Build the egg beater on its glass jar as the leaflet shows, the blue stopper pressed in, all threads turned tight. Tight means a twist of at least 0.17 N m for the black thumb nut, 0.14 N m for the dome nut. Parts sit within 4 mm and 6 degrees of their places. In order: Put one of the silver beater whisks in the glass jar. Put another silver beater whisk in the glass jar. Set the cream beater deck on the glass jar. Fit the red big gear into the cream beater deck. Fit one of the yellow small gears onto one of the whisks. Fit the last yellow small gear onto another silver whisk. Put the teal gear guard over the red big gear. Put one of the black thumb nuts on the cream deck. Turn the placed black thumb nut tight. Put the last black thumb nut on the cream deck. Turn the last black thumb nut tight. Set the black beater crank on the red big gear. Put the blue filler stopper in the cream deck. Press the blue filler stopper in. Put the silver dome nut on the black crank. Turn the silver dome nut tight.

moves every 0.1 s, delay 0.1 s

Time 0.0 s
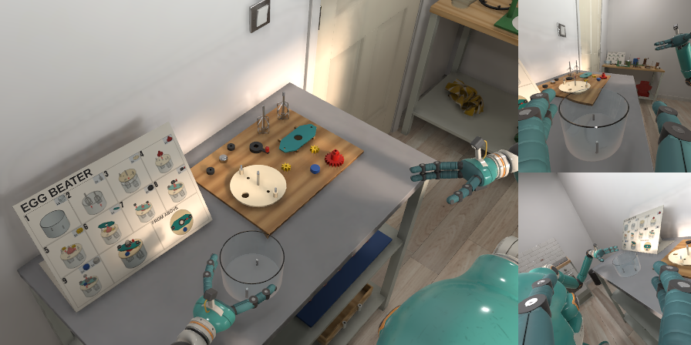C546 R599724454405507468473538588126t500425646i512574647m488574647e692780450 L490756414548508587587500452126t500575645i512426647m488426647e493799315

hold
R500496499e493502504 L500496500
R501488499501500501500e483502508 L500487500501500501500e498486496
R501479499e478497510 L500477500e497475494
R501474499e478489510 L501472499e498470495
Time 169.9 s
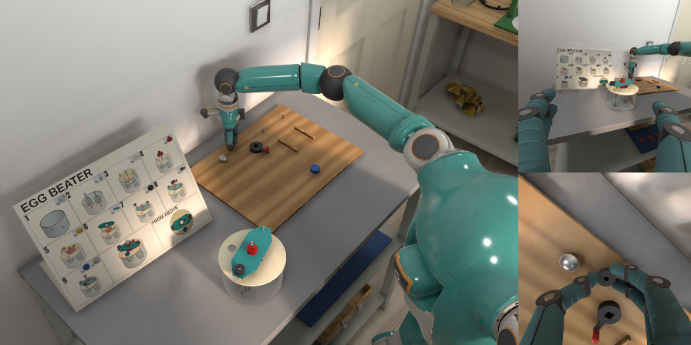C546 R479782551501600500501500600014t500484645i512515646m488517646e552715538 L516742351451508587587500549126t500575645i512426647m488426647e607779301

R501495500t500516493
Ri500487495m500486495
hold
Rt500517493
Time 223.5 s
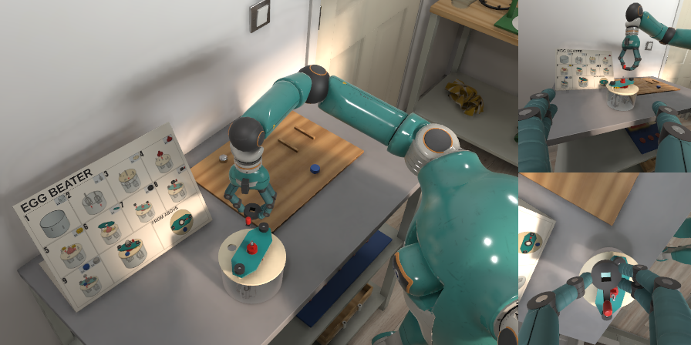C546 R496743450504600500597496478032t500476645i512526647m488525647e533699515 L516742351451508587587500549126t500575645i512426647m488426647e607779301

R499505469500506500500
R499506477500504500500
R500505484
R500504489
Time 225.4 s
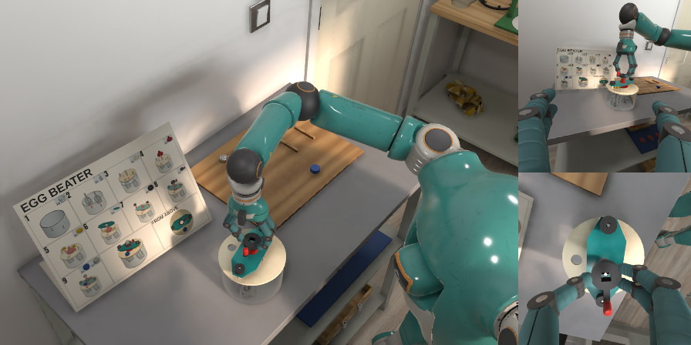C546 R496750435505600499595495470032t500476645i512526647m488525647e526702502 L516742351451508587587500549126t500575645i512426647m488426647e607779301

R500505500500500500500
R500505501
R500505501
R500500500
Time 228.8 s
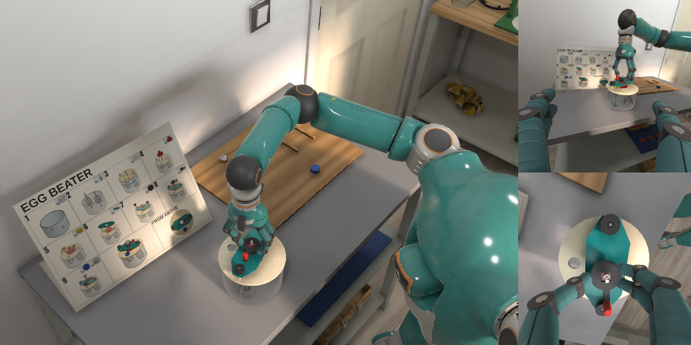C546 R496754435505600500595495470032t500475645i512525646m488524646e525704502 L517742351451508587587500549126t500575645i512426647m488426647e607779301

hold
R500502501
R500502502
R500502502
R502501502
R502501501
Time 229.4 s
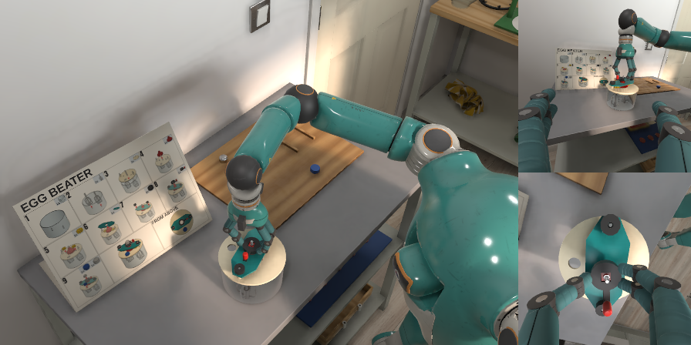C546 R496754435505600499595495470032t500475645i512525646m488524646e525704503 L516742351451508587587500549126t500575645i512426647m488426647e607779301

hold
R501500499
R502501498
R501502498
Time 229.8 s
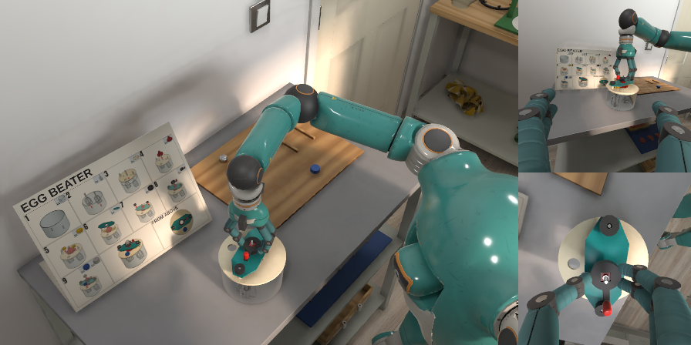C546 R496754436505600500595495470032t500475645i512525646m488524646e525704503 L516742351451508587587500549126t500575645i512426647m488426647e607779301

R500503499
hold
R501503499
R500503499
R499502498
R500502497
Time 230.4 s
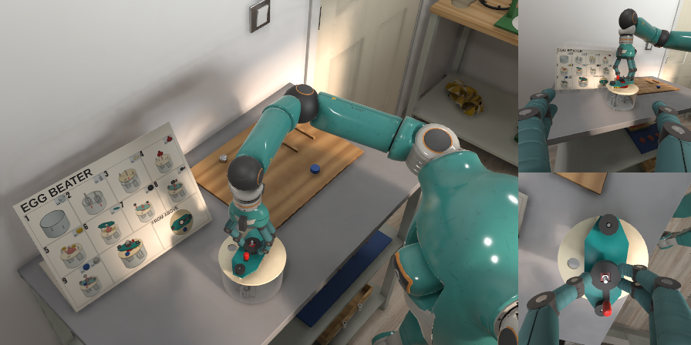C546 R496754435505600500595495470032t500475645i512525646m488524646e525704502 L516742351451508587587500549126t500575645i512426647m488426647e607779301

R500501498
R499500499
R498501499
R498500499
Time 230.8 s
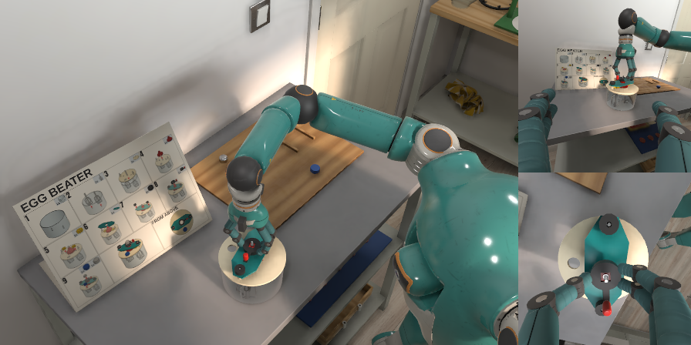C546 R496754435505600500595495470032t500475645i512525646m488524646e525704502 L516742351451508587587500549126t500575645i512426647m488426647e607779301

hold
R498501500
R498502500
R498503500
hold
R499504501
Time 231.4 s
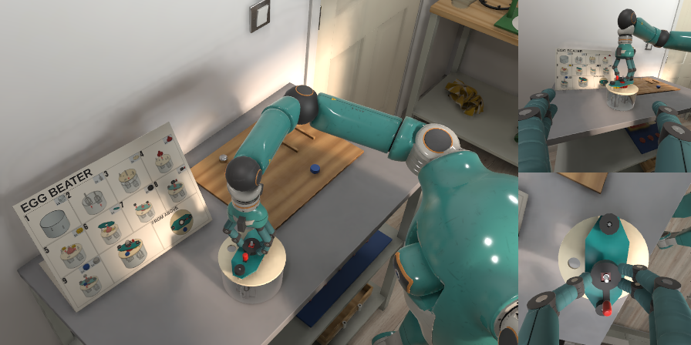C546 R496754435505600500595495470032t500475645i512525646m488524646e525704502 L517742351451508587587500549126t500575645i512426647m488426647e607779301

hold
hold
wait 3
R498502502
R497502503
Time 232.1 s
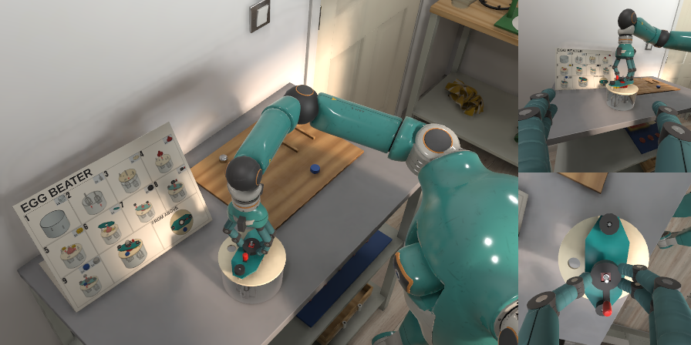C546 R496754435505600500595495470032t500475645i512525646m488524646e525704502 L517742351451508587587500549126t500575645i512426647m488426647e607779301

hold
R498501503
R499501502
R499503501
hold
R499504501
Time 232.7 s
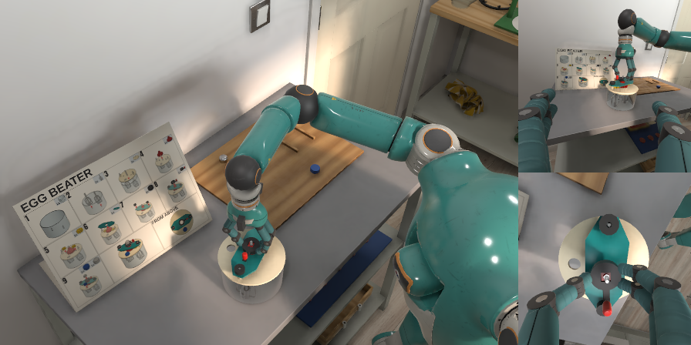C546 R495754435505600500595495470032t500475645i512525646m488524646e525704502 L516742351451508587587500549126t500575645i512426647m488426647e607779301

R500504500
R500504501
R499503502
R500503503
R500502503
R501501504
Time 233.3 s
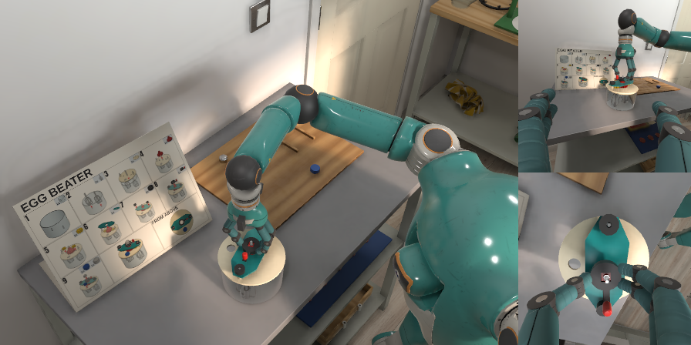C546 R495754435505600499595495470032t500475645i512525646m488524646e525704502 L516742351451508587587500549126t500575645i512426647m488426647e607779301

hold
hold
R501500502
R501501501
R500502501
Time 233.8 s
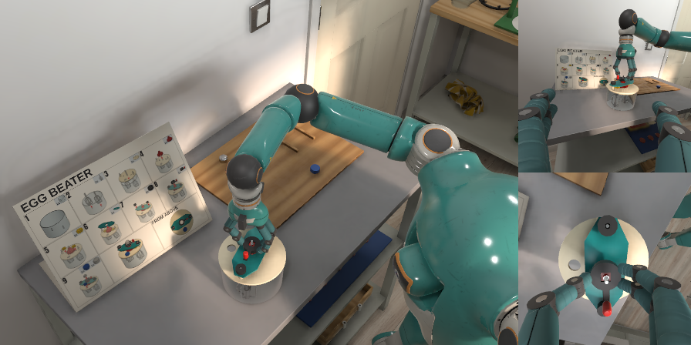C546 R496754436505600499595495470032t500475645i512525646m488524646e526704503 L516742351451508587587500549126t500575645i512426647m488426647e607779301

R500503501
R500504501
hold
R501504501
R502503500
R502502500
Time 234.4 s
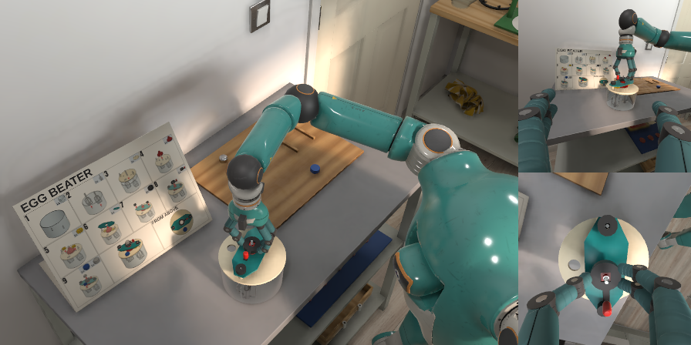C546 R496754436505600499595495470032t500475645i512525646m488524646e526704503 L516742351451508587587500549126t500575645i512426647m488426647e607779301

hold
R501501498
R502501498
hold
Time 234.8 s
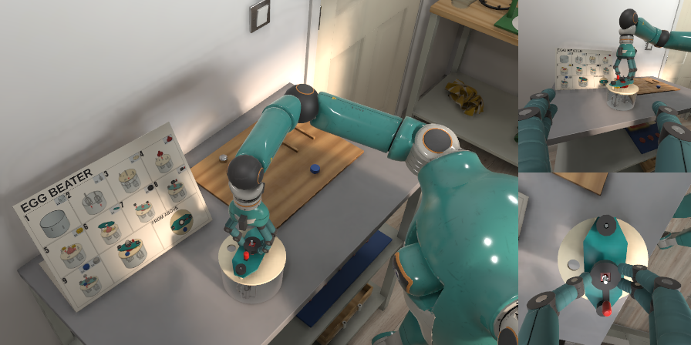C546 R496754436505600500595495470032t500475645i512525646m488524646e525704503 L516742351451508587587500549126t500575645i512426647m488426647e607779301

R500500498
hold
R500502498
R500503499
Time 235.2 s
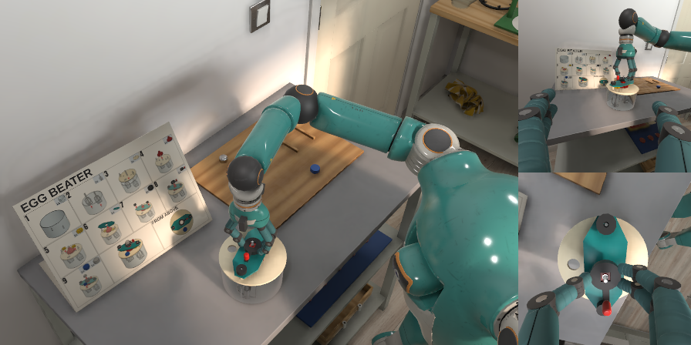C546 R496754435505600500595495470032t500475645i512525646m488524646e525704502 L516742351451508587587500549126t500575645i512426647m488426647e607779301

hold
R500504499
R500503499
R499502498
R498502498
R498501498
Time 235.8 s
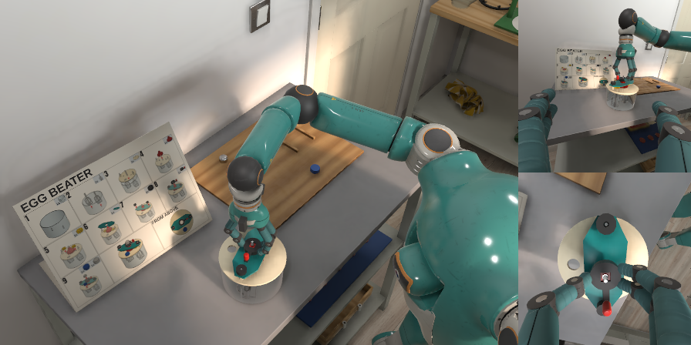C546 R496754435505600500595495470032t500475645i512525646m488524646e525704502 L516742352451508587587500549126t500575645i512426647m488426647e607779301

R498500499
R498501499
R498500499
R498500500
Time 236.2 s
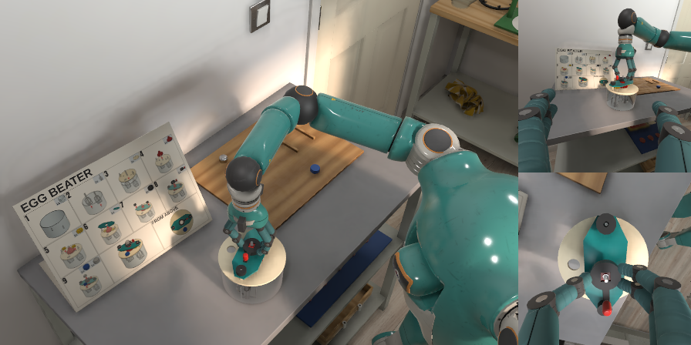C546 R496754435505600500595495470032t500475645i512525646m488524646e525704501 L516742351451508587587500549126t500575645i512426647m488426647e607779301

hold
R499502500
R499503500
R499504501
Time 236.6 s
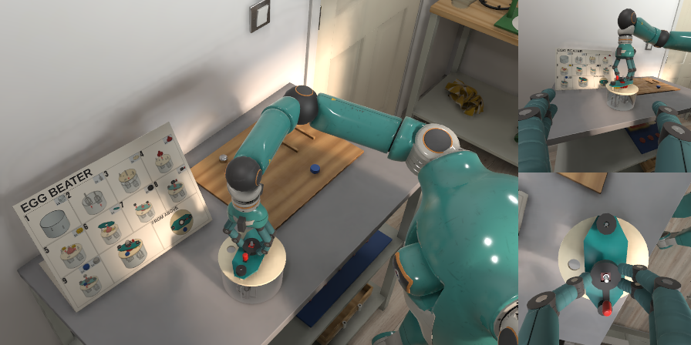C546 R496754435505600500595495470032t500475645i512525646m488524646e525704502 L516742351451508587587500549126t500575645i512426647m488426647e607779301

hold
R498504500
R497503501
R497502502
R497502503
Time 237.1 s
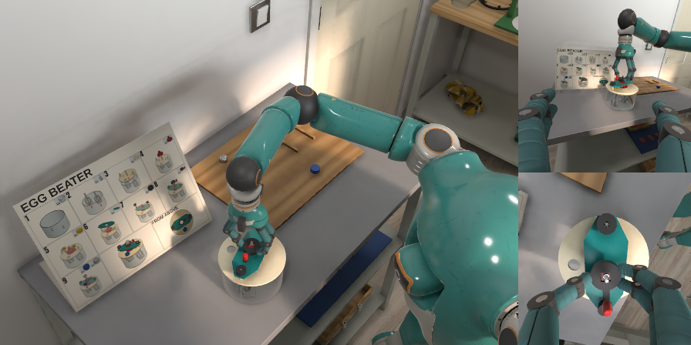C546 R496754435505600500595495470032t500475645i512525646m488524646e525705502 L517742351451508587587500549126t500575645i512426647m488426647e607779301

R497501503
R498501501
R499502500
R499503500
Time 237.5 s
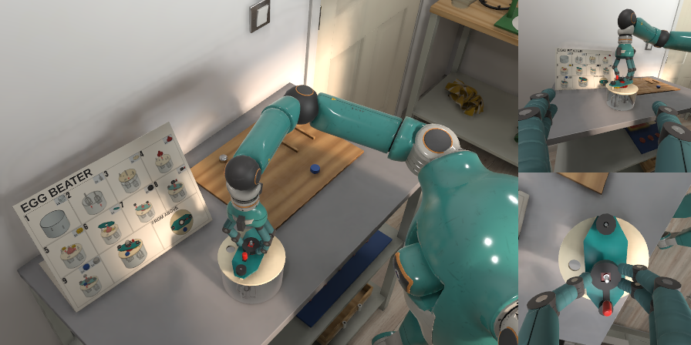C546 R495754435505600500595495470032t500475645i512525646m488524646e525705502 L517742351451508587587500549126t500575645i512426647m488426647e607779301

hold
R499504501
R499503501
R499502503
hold
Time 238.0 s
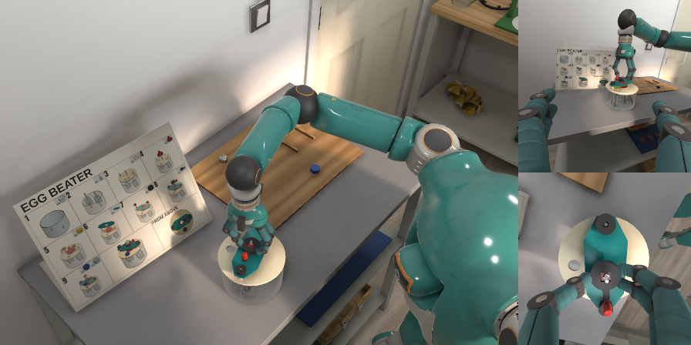C546 R495754435505600500595495470032t500475645i512525646m488524646e525705502 L517742351451508587587500549126t500575645i512426647m488426647e607779301

R500501503
R500501504
hold
R501500502
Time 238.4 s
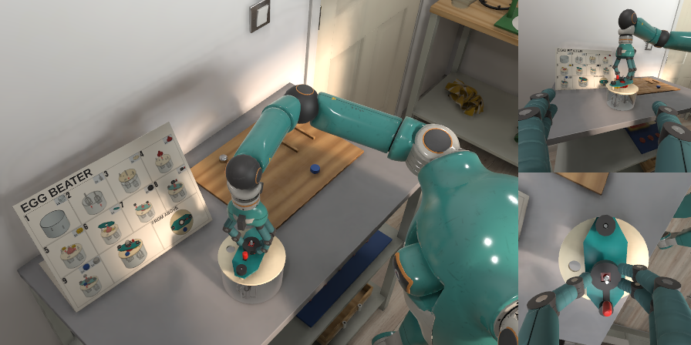C546 R496754436505600499595495470032t500475645i512525646m488524646e525705503 L516742351451508587587500549126t500575645i512426647m488426647e607779301

R500500502
R499502502
R499503501
R499504501
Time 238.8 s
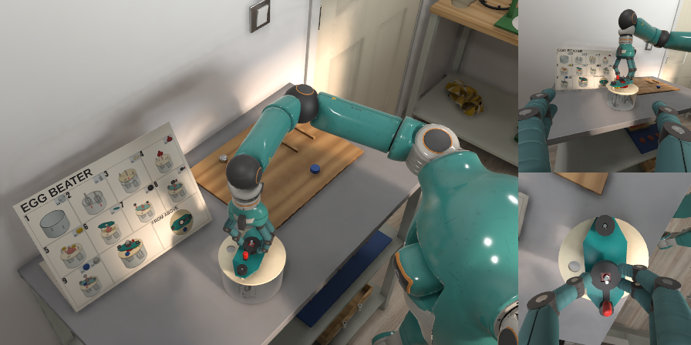C546 R496754436505600499595495470032t500475645i512525646m488524646e526705503 L516742351451508587587500549126t500575645i512426647m488426647e607779301

hold
R500504501
hold
R501502499
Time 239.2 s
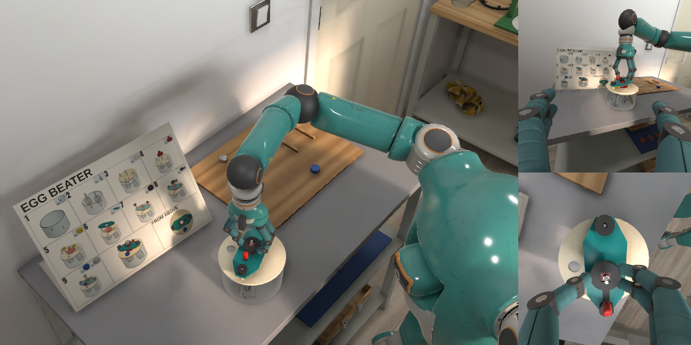C546 R496754436505600499595495470032t500475645i512525646m488524646e526705503 L516742351451508587587500549126t500575645i512426647m488426647e607779301

hold
R500501499
R499501499
hold
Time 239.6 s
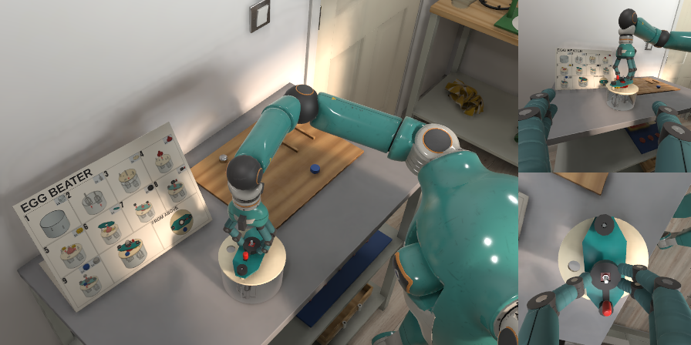C546 R496754436505600500595495470032t500475645i512525646m488524646e525704503 L516742351451508587587500549126t500575645i512426647m488426647e607779301

R500500499
hold
R500502499
hold
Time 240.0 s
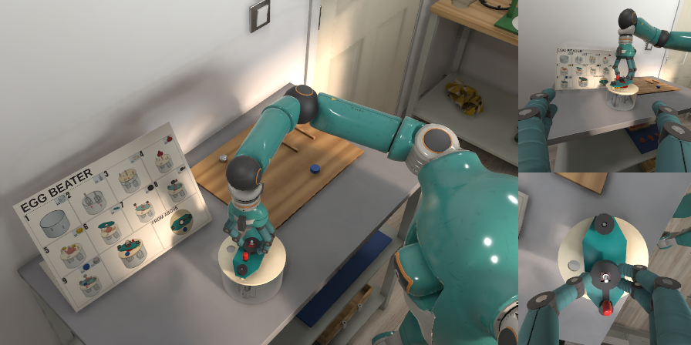C546 R496754435505600500595495470032t500475645i512525646m488524646e525704502 L516742351451508587587500549126t500575645i512426647m488426647e607779301

R500503500
R500504500
hold
R499503500
R499502500
R500502500
R500502501
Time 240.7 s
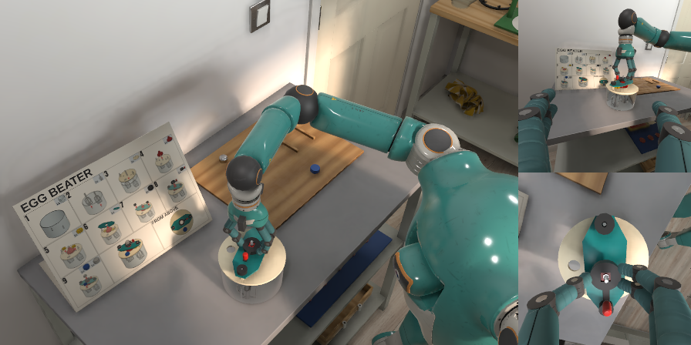C546 R496754435505600500595495470032t500475645i512525646m488524646e525705502 L516742351451508587587500549126t500575645i512426647m488426647e607779301

R499500501
R499501500
R500501500
R500500500
R500501501
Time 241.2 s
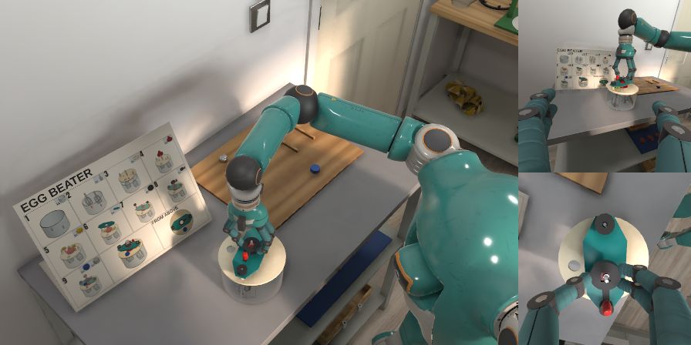C546 R496754435505600500595495470032t500475645i512525646m488524646e525705502 L516742351451508587587500549126t500575645i512426647m488426647e607779301

R500502500
R500503500
hold
R500504500
hold
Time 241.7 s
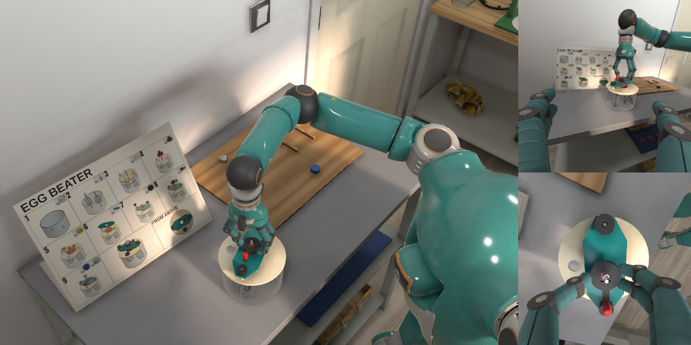C546 R496754435505600500595495470032t500475645i512525646m488524646e525705502 L516742351451508587587500549126t500575645i512426647m488426647e607779301

R500502501
hold
R501502500
R501501500
R500501501
R500500500
R501499500
R501501500
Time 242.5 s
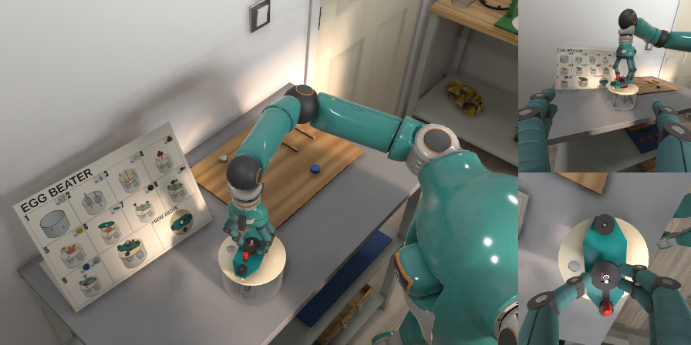C546 R496754435505600500595495470032t500475645i512525646m488524646e525705502 L516742351451508587587500549126t500575645i512426647m488426647e607779301

R500502500
R500503500
R500504500
R499504500
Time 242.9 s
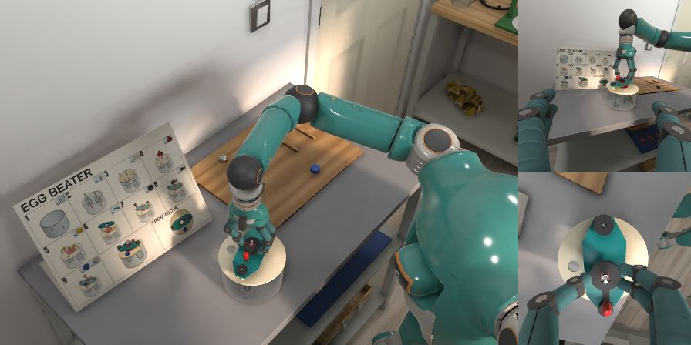C546 R496754435505600500595495470032t500475645i512525646m488524646e525705502 L516742351451508587587500549126t500575645i512426647m488426647e607779301

hold
R499503499
R499502499
R500502500
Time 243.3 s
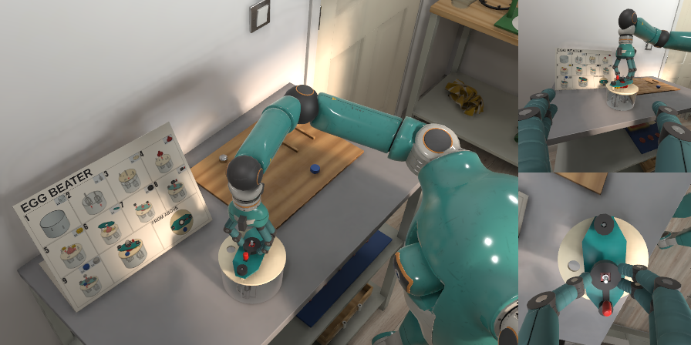C546 R496754435505600500595495470032t500475645i512525646m488524646e525705502 L517742351451508587587500549126t500575645i512426647m488426647e607779301

R499501500
R499501499
hold
R500501499
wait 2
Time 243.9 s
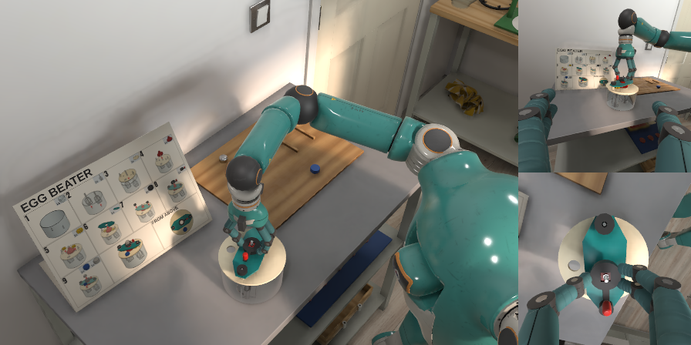C546 R496754435505600500595495470032t500475645i512525646m488524646e525705502 L516742351451508587587500549126t500575645i512426647m488426647e607779301

R500500500t500519494i500484495m500484495
Rt500503499i500497499m500497499
R500501499t500499500i500501500m500501500
Rt500498500i500502500m500503500
Rt500497500i500503500m500503500
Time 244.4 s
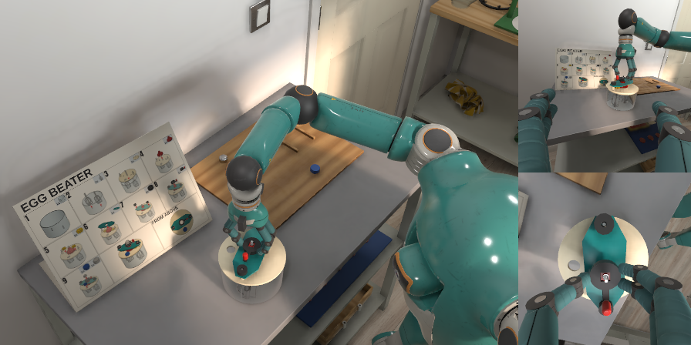C546 R496754435505600500595495470036t500473646i512526646m488525646e525705502 L516742351451508587587500549126t500575645i512426647m488426647e607779301

Rt500494500i500506500m500507500
Rt500493500i500507500
Rt500495500i500504500
Rt500498500
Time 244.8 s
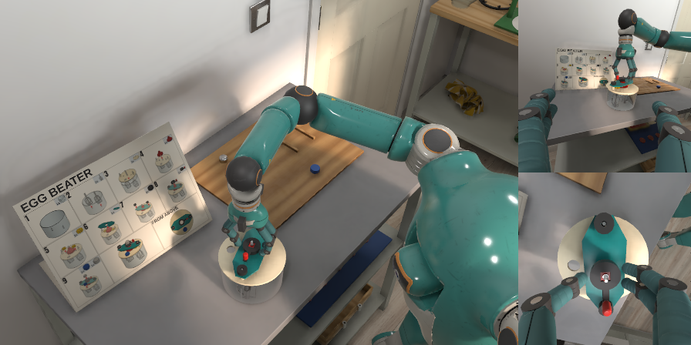C546 R496754435505600500595495470048t500467646i512532646m488531646e525705502 L516742351451508587587500549126t500575645i512426647m488426647e607779301

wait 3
R500497500
R500490500
R500484500
R500481500
